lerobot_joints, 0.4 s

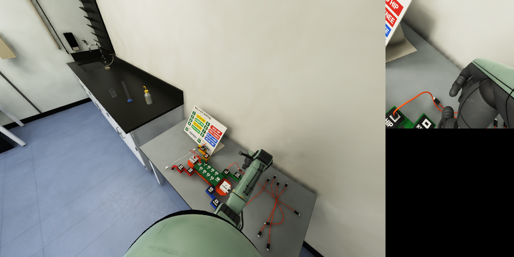R joints 42 23 85 11 -80 -6, 581 -360 189, -4 19 -98, 84 -53 -14, 12, tips 22 34 129, 24 78 131, 8 52 90, -13 49 80. Torso joints 802. Base. Head 0 44. Camera 112 0 987, 72 0 -69, 0 -100 0
{"j1.pos": 41.8, "j2.pos": 23.4, "j3.pos": 84.6, "j4.pos": 11.2, "j5.pos": -80.1, "j6.pos": -5.5, "grip.pos": 10, "thumb_x.pos": 22.3, "thumb_y.pos": 34.3, "thumb_z.pos": 128.9, "index_x.pos": 23.7, "index_y.pos": 78.0, "index_z.pos": 130.7, "middle_x.pos": 8.1, "middle_y.pos": 52.2, "middle_z.pos": 89.5, "ring_x.pos": -13.3, "ring_y.pos": 48.7, "ring_z.pos": 79.7, "t1.pos": 802.5, "forward.pos": 0.0, "left.pos": 0.0, "turn_left.pos": 0.0, "pan.pos": 0.0, "tilt.pos": 44.0}

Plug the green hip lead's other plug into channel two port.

{"j1.pos": 39.6, "j2.pos": 27.2, "j3.pos": 80.4, "j4.pos": -2.5, "j5.pos": -82.3, "j6.pos": 23.8, "grip.pos": 10, "thumb_x.pos": 22.5, "thumb_y.pos": 33.5, "thumb_z.pos": 129.1, "index_x.pos": 24.1, "index_y.pos": 78.5, "index_z.pos": 130.7, "middle_x.pos": 8.1, "middle_y.pos": 52.7, "middle_z.pos": 88.9, "ring_x.pos": -13.2, "ring_y.pos": 48.3, "ring_z.pos": 79.2, "t1.pos": 802.5, "forward.pos": 0.0, "left.pos": 0.0, "turn_left.pos": 0.0, "pan.pos": 0.0, "tilt.pos": 44.0}
